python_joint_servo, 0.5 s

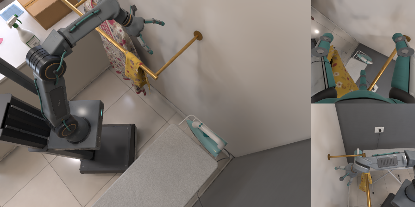R joints -47 20 74 -44 70 67, 530 376 1322, 56 8 -82, 72 -54 44, 142, tips 0 -82 146, 71 41 147, -71 41 147. Torso joints 595. Camera 603 -252 2085, -6 35 -94, 100 -1 -7
arm.servo_j([-0.821, 0.346, 1.298, -0.759, 1.224, 1.161])
arm.gripper.move(0.142)
arm.move_thumb(0.000, -0.082, 0.146)
arm.move_index(0.071, 0.041, 0.147)
arm.move_middle(-0.071, 0.041, 0.147)
torso.move(0.595)

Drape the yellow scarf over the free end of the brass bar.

arm.servo_j([-0.853, 0.258, 1.039, -0.909, 1.548, 0.963])
